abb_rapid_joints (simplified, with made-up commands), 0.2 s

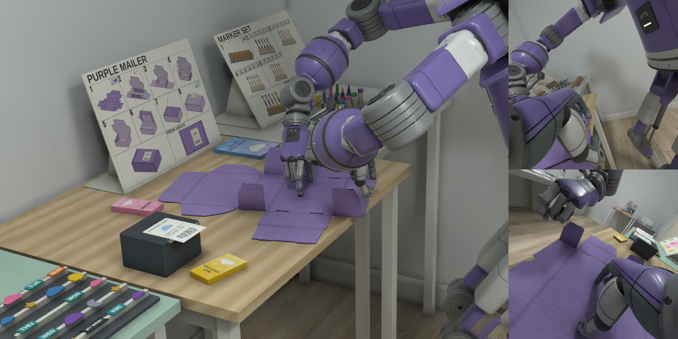R joints 104 25 -113 83 119 -35 -49, 453 11 796, -13 0 -99, 4 100 -1, 49, tips 16 3 124, 15 90 124, 6 43 74, -10 40 66. L joints 84 66 -96 116 128 -45 -70, 279 115 843, -32 -27 -91, -2 96 -28, 21, tips 16 -22 106, 17 -72 107, 6 -44 74, -10 -40 66. Torso joints 436. Base. Camera 42 1823 1548, 26 -90 -36, -96 -26 -5
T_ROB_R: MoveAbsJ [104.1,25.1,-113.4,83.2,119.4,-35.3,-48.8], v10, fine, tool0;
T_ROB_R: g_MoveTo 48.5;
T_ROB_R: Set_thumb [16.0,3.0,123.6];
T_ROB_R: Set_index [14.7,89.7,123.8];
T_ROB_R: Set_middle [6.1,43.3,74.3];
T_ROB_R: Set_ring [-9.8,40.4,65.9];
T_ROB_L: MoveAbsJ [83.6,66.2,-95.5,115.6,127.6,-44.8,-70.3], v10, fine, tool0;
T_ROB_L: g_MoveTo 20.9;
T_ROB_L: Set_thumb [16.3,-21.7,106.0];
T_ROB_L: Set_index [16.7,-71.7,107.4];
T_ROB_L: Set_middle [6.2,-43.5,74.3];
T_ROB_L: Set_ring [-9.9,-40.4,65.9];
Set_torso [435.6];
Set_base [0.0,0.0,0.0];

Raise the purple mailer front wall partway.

T_ROB_R: MoveAbsJ [101.8,25.1,-112.7,81.7,119.9,-35.1,-51.1], v50, fine, tool0;
T_ROB_R: g_MoveTo 33.5;
T_ROB_R: Set_thumb [13.9,13.9,123.6];
T_ROB_R: Set_index [13.9,85.3,124.2];
T_ROB_R: Set_middle [6.1,43.2,74.0];
T_ROB_R: Set_ring [-9.8,40.4,66.2];
T_ROB_L: MoveAbsJ [82.4,63.8,-97.2,111.4,129.2,-44.0,-74.4], v150, fine, tool0;
T_ROB_L: g_MoveTo 21.1;
T_ROB_L: Set_thumb [16.3,-22.0,106.4];
T_ROB_L: Set_index [16.3,-71.7,107.4];
T_ROB_L: Set_middle [6.2,-43.3,74.3];
T_ROB_L: Set_ring [-9.9,-40.4,66.0];
Set_base [0.2,-0.1,0.0];
